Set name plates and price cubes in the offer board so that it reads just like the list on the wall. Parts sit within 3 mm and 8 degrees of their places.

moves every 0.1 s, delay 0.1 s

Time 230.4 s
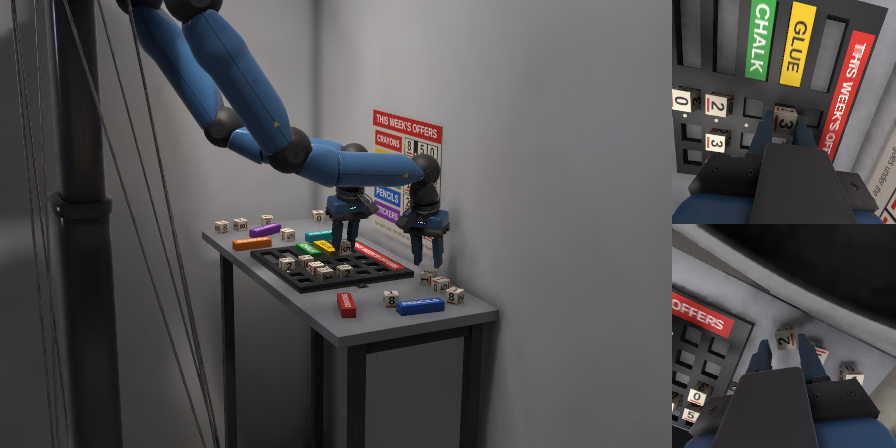C514 R553656750510598519587500451039e473582712 L504656785490597520591500542029e432581785

hold
hold
R501504500 L501503500
R501508500500501500500 L502507499
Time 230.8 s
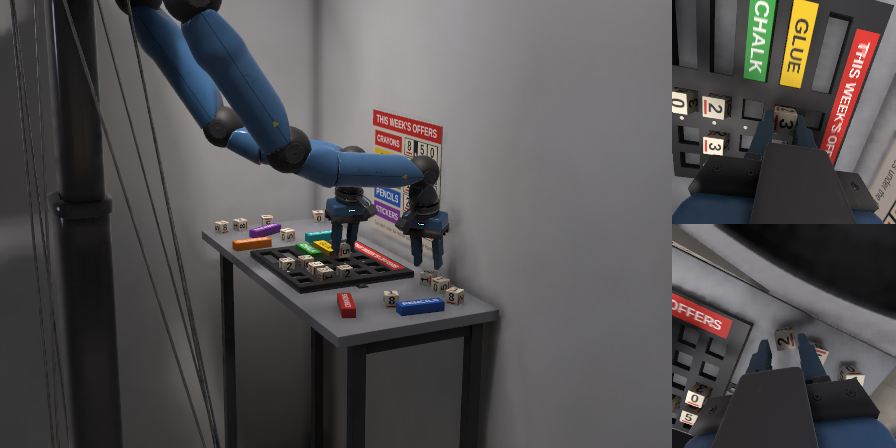C514 R553656750511598519587500451039e473582712 L503657786491598520591500542029e432581785

R501511500 L501508500
R500513500 L500508500
R500511500 L500507500
R500507500 L500505500
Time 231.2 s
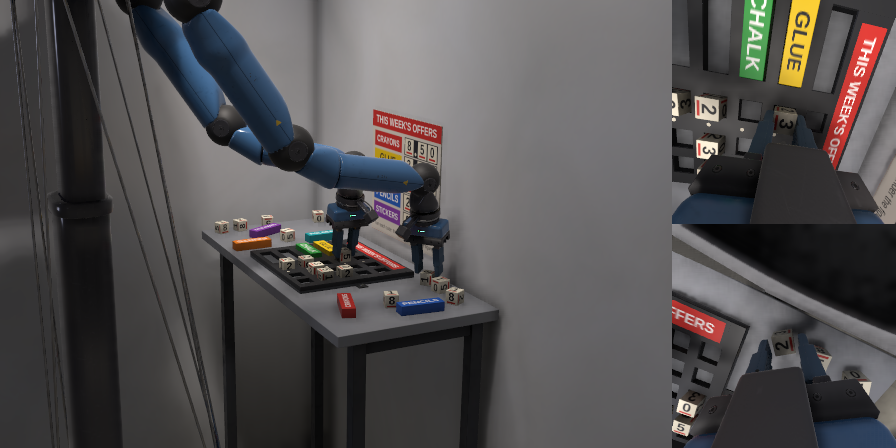C514 R553661750511598519587500450039e475581712 L504660786491598520591500542029e434580785

R499503500
hold
R500500500
L499500500
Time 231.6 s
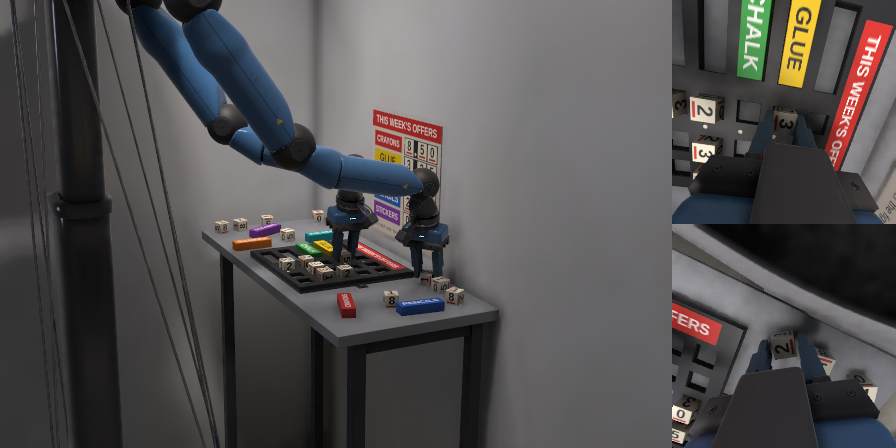C514 R553663750511598519587500450039e476580712 L504662785491598520591500542029e434579785

R500500500500500500485 L499500500500500500510
hold
L500500500
hold
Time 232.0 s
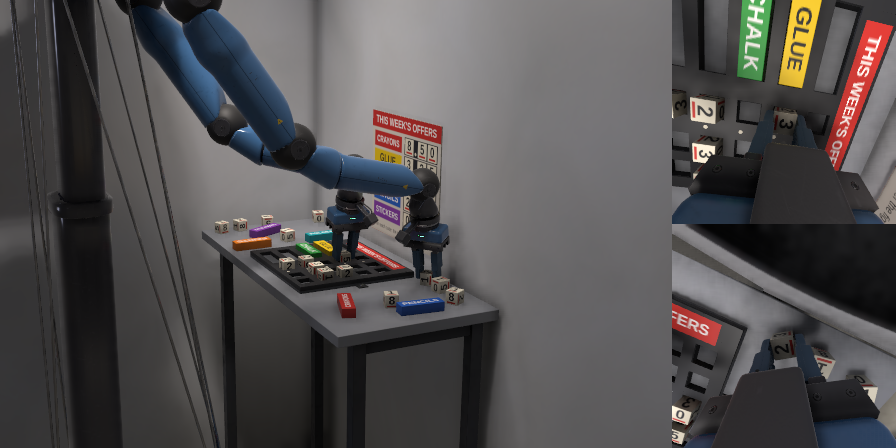C514 R553663750511598519587500450030e476580712 L504662786491598520591500542033e434580785

hold
hold
R500498500 L500499500
R500492500 L500493500
R499485500 L499485500
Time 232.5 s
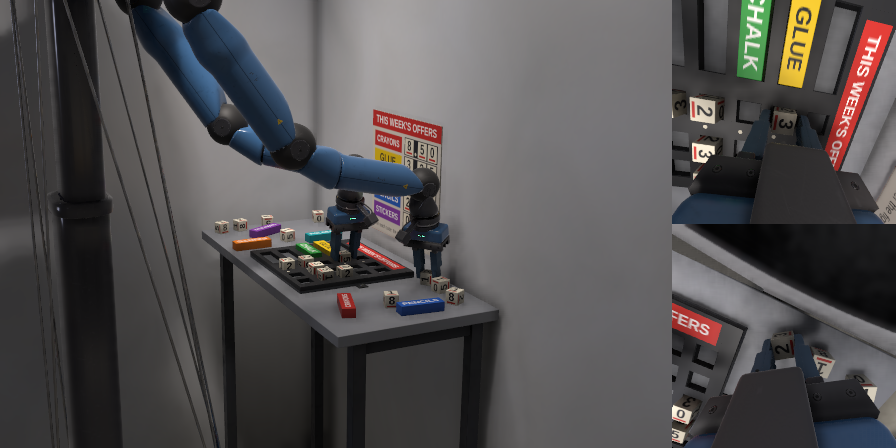C514 R553663750511598519587500451029e476580712 L504661786491598520591500542039e434580785

R497476501 L497478504
R495470502500502501500 L493475510
R488472506499511503500 L486478524500501500500
R480479510498522504500 L478484539499501500500
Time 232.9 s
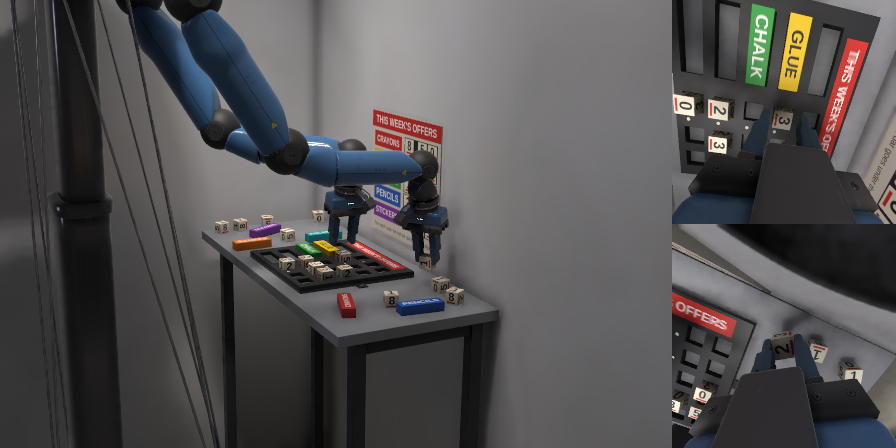C514 R552652751511598519585501447029e472583711 L502652789491598520591500541039e430582786

R476485512497531505500 L471490550497502500500
R474490513497537505500 L468493555496503499500
R475494513497540505500 L467495557496503499500
R476496512498540504500 L467496558497503499500
